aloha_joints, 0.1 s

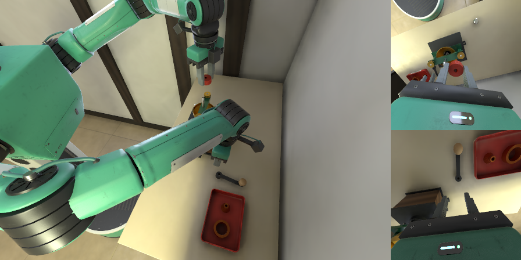R joints 106 13 -117 63 -60 81 54, 713 -88 935, -10 2 -99, -22 -98 0, 42. L joints 112 23 -96 74 109 -99 10, 666 116 1102, -1 0 -100, 66 75 0, 35. Torso joints 554. Base. Camera 688 -379 1474, -9 60 -80, 100 7 -6
[1.954, 0.407, -1.669, 1.298, 1.896, -1.720, 0.181, 0.32, 1.856, 0.235, -2.045, 1.098, -1.046, 1.413, 0.950, 0.38, 0.554, 0.000, 0.000, 0.000]

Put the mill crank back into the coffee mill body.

[1.978, 0.352, -1.672, 1.282, 1.930, -1.718, 0.220, 0.23, 1.794, 0.244, -2.069, 1.065, -1.052, 1.362, 1.000, 0.38, 0.553, 0.000, 0.000, -0.001]
